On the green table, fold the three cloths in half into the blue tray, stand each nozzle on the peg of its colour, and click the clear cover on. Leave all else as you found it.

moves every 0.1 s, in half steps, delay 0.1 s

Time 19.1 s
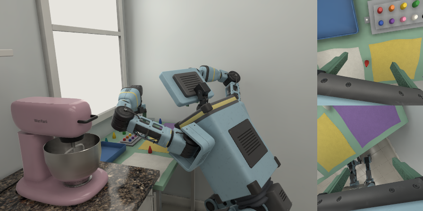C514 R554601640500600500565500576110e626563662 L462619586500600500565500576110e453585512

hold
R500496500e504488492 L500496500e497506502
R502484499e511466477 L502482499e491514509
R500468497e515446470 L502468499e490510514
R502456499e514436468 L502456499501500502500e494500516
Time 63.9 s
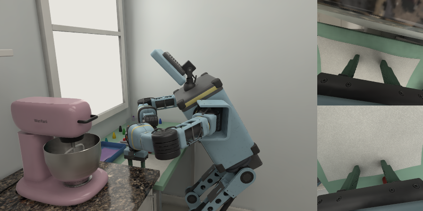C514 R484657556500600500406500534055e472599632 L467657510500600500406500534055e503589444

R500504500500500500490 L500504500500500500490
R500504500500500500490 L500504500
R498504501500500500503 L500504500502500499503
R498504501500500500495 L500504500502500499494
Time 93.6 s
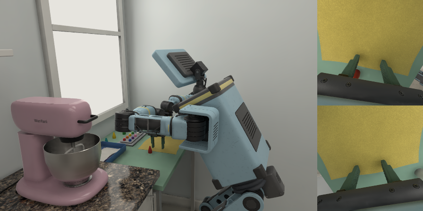C514 R510654627500600500407500536056e568597677 L492655581500600500593500464054e455589515

R500514500 L500514500
R500512500 L500512500
L500508500
R500506500500500500497 L500506500500502500500
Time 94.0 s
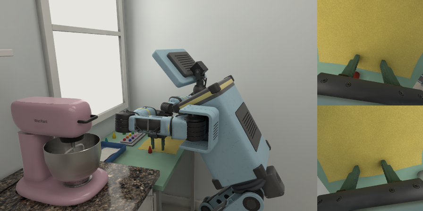C514 R510657627500600500407500536056e568598677 L492657581500600500594500465054e456590515

hold
hold
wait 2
R498506501500500500493 L500506500500500500492
hold
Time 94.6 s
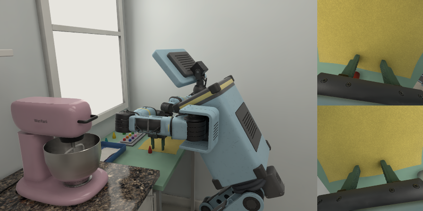C514 R510657627500600500407500536053e568598677 L492657581500600500593500464054e456590515

hold
hold
R500506500500500500494 L500506500500500500494
hold
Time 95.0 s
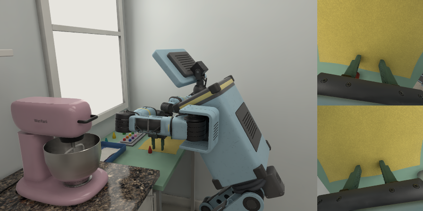C514 R510657627500600500407500536047e568598677 L492657581500600500593500464047e456590515

hold
hold
R498506501498500501492 L498506501500500500493
hold
R500506500500500500500
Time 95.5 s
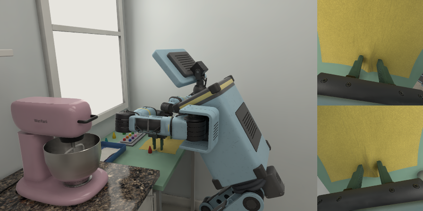C514 R510657627500600500407500536035e568598677 L492657581500600500593500464035e456590515

hold
R498506501500500500494 L500506500500500500493
hold
hold
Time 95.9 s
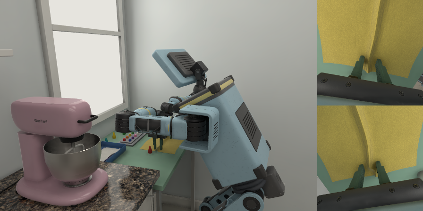C514 R510657627500600500407500536030e568598677 L492657581500600500593500464030e456590515

hold
R498506501500500500493 L497506500500500500494
hold
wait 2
R501506502500500500494 L497506500500500500493
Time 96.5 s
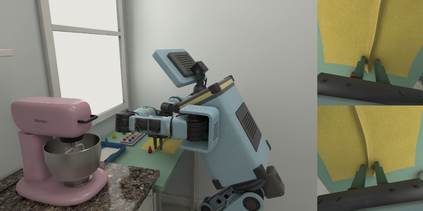C514 R510657627500600500407500536023e568598677 L492657581500600500593500464024e456590515

hold
L500506500
hold
R498506501500500500492 L500506500499500498493
hold
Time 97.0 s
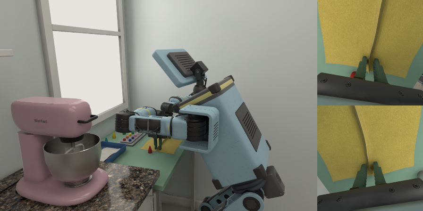C514 R510657627500600500407500536018e568598677 L492657581500600500593501464017e456590515

L499506498500500500500
hold
R501506502500500500495 L500506500500500500494
R501506502500500500495 L500506500500500500494
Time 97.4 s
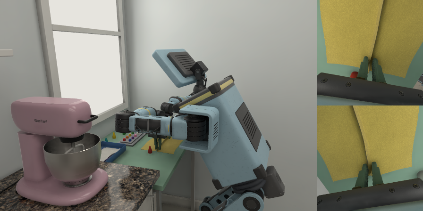C514 R510657627500600500407500536011e568598677 L492657581500600500593500464011e456590515

hold
hold
hold
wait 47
R501498502 L500500500
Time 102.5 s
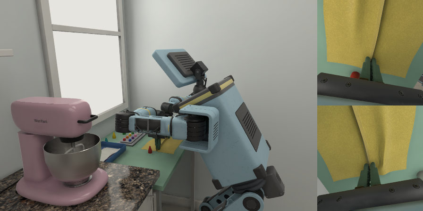C514 R510657627499600500407499536004e568598677 L492657581499600501593501464003e456590515

R501492502 L500492500
R501482504e501484502 L501482502
R501474504500500500495 L501474502
R500470503 L501470502
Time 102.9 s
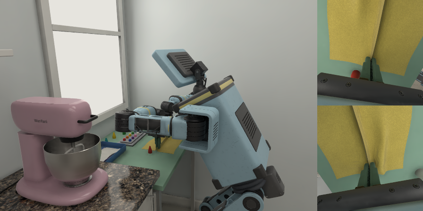C514 R510654627500600500407500536003e568597677 L492654582500600501593500464003e456589515

R501470502 L500470500
R501470502 L500472500
R500472503 L500470500
R500466503 L498466501
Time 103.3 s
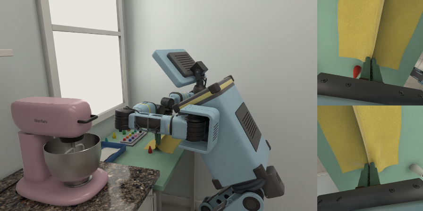C514 R510647627500600500407500536002e569594677 L492648582500600501593500464003e456586515

R500458500 L498460501
R500452500 L500450500e503470500
R498446501e496470498 L499444498e500464497
R500440500 L499440498e503464498
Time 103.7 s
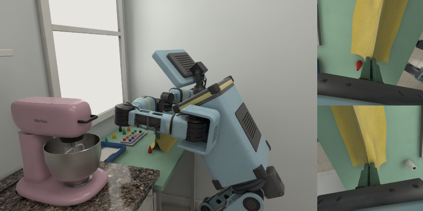C514 R510638627500600500407500536002e568590677 L492638582500600501593500464003e456581515

R498438501 L500440500
R498442501 L500442500
R500438503 L498440501
R501444502 L498444501
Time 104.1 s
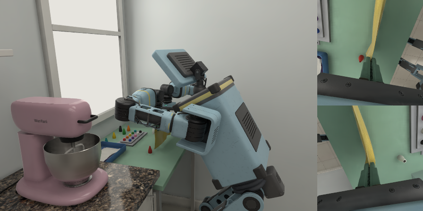C514 R510624627499600500407500536002e568583677 L492624582500600501593500464003e457573514

R500452500 L500452500
R498460501 L499460498
R498468501 L499468498
R498478501 L500478500e506482501
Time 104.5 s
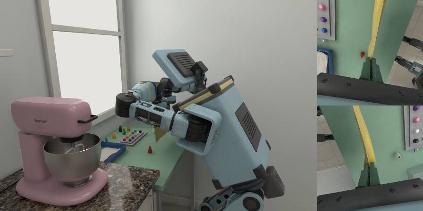C514 R510614628499600500407500536002e567579676 L492614582500600501593500464003e458568514

R500486500 L500486500
L500492500
R501498502
hold
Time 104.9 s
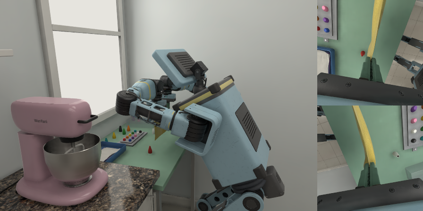C514 R510611627500600500407500536002e566577675 L492611582500600501593500464003e459566514

hold
hold
B501498503
B503494511
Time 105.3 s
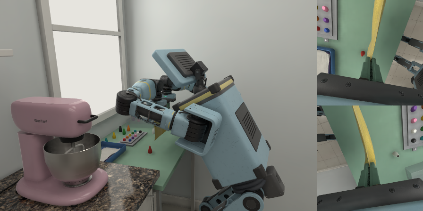C514 R510611628500600500407500536002e566577676 L492611582500600501593500464003e459566514

B505488521
B508482532
R500502503 B511476542
B513472550
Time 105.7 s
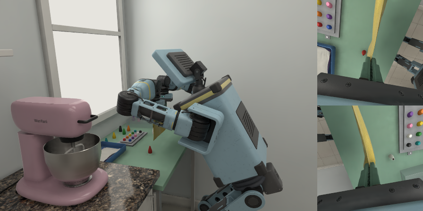C514 R503611628500600500404500528002e558577680 L489611582500600501596500471003e460566512

B514469555
B515468559
B516467560
B516467559
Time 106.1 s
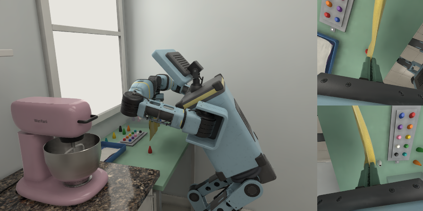C514 R488611629500600500401500512002e534577689 L482611581500600501599500488003e466566507

B515469556
B514472552
B511476544
B509480535
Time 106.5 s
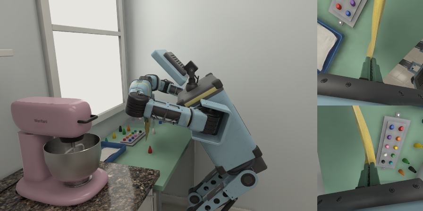C514 R473611627500600500400500495002e508577694 L475611579500600501600500505003e472566503

B506486525
B503493514
hold
hold
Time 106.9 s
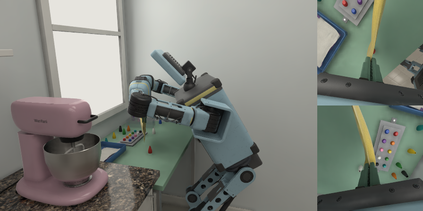C514 R468611626500600500401500488002e496577695 L473611578500600501599500511002e476566501

hold
hold
hold
hold
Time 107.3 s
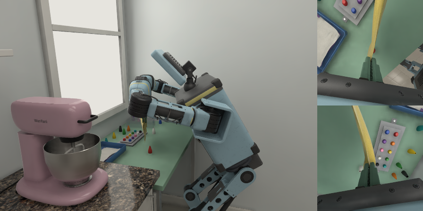C514 R468611626500600500401500488002e496577694 L473611577500600501599500511002e476566501

hold
R500500500
hold
hold
